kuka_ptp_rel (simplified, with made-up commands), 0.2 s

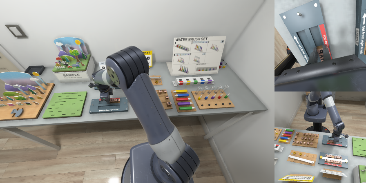R joints -38 49 77 0 54 128, 463 315 38, 0 0 -100, 100 0 0, 19. Torso joints 486. Base. Camera 16 149 685, 62 -5 -78, -7 -100 0

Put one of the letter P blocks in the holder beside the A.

PTP_REL {A1 0.06, A2 0.10, A3 0.16, A4 0.00, A5 -0.25, A6 -0.06}
GRIP(0.0)
